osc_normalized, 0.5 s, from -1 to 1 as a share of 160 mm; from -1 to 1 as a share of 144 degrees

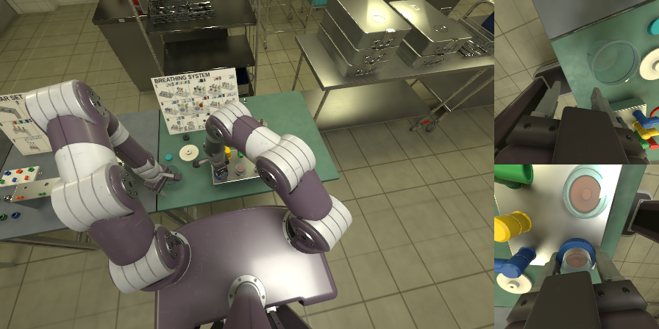R 413 36 70, 0 0 -100, -96 -28 0, 65. L 354 259 142, 1 0 -100, 87 -50 1, 60. Base. Camera 6 -10 889, 46 -9 -88, -20 -98 0

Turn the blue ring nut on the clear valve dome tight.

[0.004, 0.001, -0.001, 0.001, 0.002, -0.360, -0.21, 0.000, 0.000, 0.000, 0.000, 0.000, 0.000, -0.29, 0.000, 0.000, 0.000]
